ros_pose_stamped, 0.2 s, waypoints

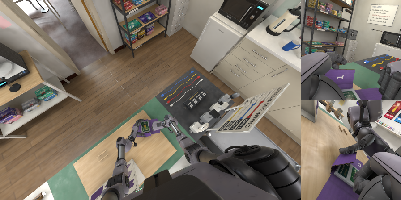R 252 -71 20, 5 30 -95, 15 94 31, 8, tips 16 18 108, 22 42 64, 5 40 64, -11 38 59, -27 36 54. L 288 9 57, -5 -81 -59, -95 22 -23, 96, tips 15 32 112, 28 -128 109, 5 -129 110, -18 -128 106, -44 -120 88. Base. Camera 210 -19 1026, 31 -12 -94, -36 -93 0
right_pose: {position: {x: 0.2521, y: -0.0708, z: 0.0203}, orientation: {x: 0.080, y: 0.985, z: 0.154, w: 0.015}}
right_gripper: {position: 0.0080}
right_thumb: {thumb_x: 0.0156, thumb_y: 0.0181, thumb_z: 0.1079}
right_index: {index_x: 0.0217, index_y: 0.0420, index_z: 0.0637}
right_middle: {middle_x: 0.0050, middle_y: 0.0402, middle_z: 0.0637}
right_ring: {ring_x: -0.0113, ring_y: 0.0378, ring_z: 0.0585}
right_little: {little_x: -0.0269, little_y: 0.0364, little_z: 0.0542}
left_pose: {position: {x: 0.2877, y: 0.0090, z: 0.0573}, orientation: {x: 0.512, y: -0.728, z: 0.356, w: 0.284}}
left_gripper: {position: 0.0960}
left_thumb: {thumb_x: 0.0154, thumb_y: 0.0322, thumb_z: 0.1118}
left_index: {index_x: 0.0285, index_y: -0.1276, index_z: 0.1093}
left_middle: {middle_x: 0.0050, middle_y: -0.1289, middle_z: 0.1100}
left_ring: {ring_x: -0.0184, ring_y: -0.1282, ring_z: 0.1063}
left_little: {little_x: -0.0438, little_y: -0.1202, little_z: 0.0878}
base: {forward: 0.0000, left: 0.0000, turn_left: 0.000}

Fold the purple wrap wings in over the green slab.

right_pose: {position: {x: 0.2517, y: -0.0703, z: 0.0192}, orientation: {x: 0.079, y: 0.984, z: 0.157, w: 0.015}}
right_thumb: {thumb_x: 0.0149, thumb_y: 0.0178, thumb_z: 0.1079}
right_index: {index_x: 0.0213, index_y: 0.0416, index_z: 0.0639}
right_middle: {middle_x: 0.0050, middle_y: 0.0399, middle_z: 0.0639}
right_ring: {ring_x: -0.0108, ring_y: 0.0372, ring_z: 0.0590}
right_little: {little_x: -0.0271, little_y: 0.0359, little_z: 0.0545}
left_pose: {position: {x: 0.2847, y: 0.0123, z: 0.0563}, orientation: {x: 0.512, y: -0.728, z: 0.356, w: 0.284}}
left_thumb: {thumb_x: 0.0154, thumb_y: 0.0202, thumb_z: 0.1177}
left_index: {index_x: 0.0275, index_y: -0.1166, index_z: 0.1173}
left_middle: {middle_x: 0.0050, middle_y: -0.1179, middle_z: 0.1180}
left_ring: {ring_x: -0.0174, ring_y: -0.1172, ring_z: 0.1153}
left_little: {little_x: -0.0418, little_y: -0.1112, little_z: 0.0968}
base: {forward: 0.0000, left: 0.0002, turn_left: 0.000}
